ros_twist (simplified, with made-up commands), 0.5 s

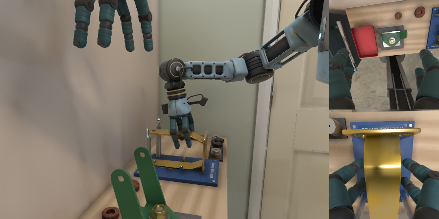R 425 -226 105, -20 -2 -98, -11 99 1, 60, tips 18 -38 131, 19 38 131, -19 37 131, -19 -38 131. L 428 142 378, 0 0 -100, 0 -100 0, 112, tips 19 66 131, 19 -66 131, -19 -66 131, -19 66 131. Base. Camera 227 471 349, 35 -91 -20, -93 -36 1

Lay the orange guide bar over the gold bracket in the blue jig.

right_twist: {linear: {x: 0.001, y: -0.007, z: 0.085}, angular: {x: 0.01, y: -0.03, z: -0.02}}
right_gripper: {position: 0.083}
right_thumb: {thumb_x: 0.000, thumb_y: -0.024, thumb_z: 0.001}
right_index: {index_x: 0.000, index_y: 0.026, index_z: 0.001}
right_middle: {middle_x: 0.000, middle_y: 0.026, middle_z: 0.000}
right_ring: {ring_x: 0.000, ring_y: -0.026, ring_z: 0.000}
left_twist: {linear: {x: 0.000, y: 0.000, z: 0.000}, angular: {x: 0.00, y: 0.00, z: 0.00}}
left_gripper: {position: 0.112}
left_thumb: {thumb_x: 0.000, thumb_y: 0.000, thumb_z: 0.000}
left_index: {index_x: 0.000, index_y: 0.000, index_z: 0.000}
left_middle: {middle_x: 0.000, middle_y: 0.000, middle_z: 0.000}
left_ring: {ring_x: 0.000, ring_y: 0.000, ring_z: 0.000}
cmd_vel: {linear: {x: 0.000, y: 0.000}, angular: {z: 0.000}}
